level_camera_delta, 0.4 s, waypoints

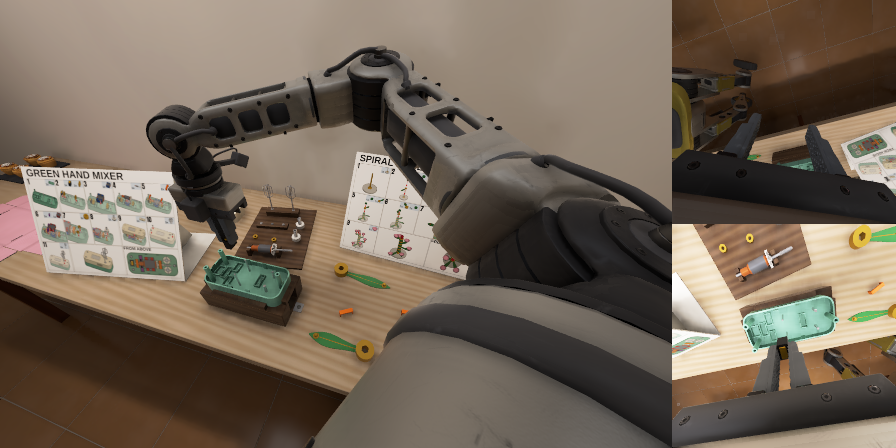R -223 325 324, 0 100 0, 96 0 -27, 13. L -347 204 -19, 0 100 0, -71 0 71, 60. Base. Head -45 42. Camera 549, 0 67 74, 100 0 0

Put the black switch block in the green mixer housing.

R440530510500499500488 L500500501501501500500 B500500500 E500500
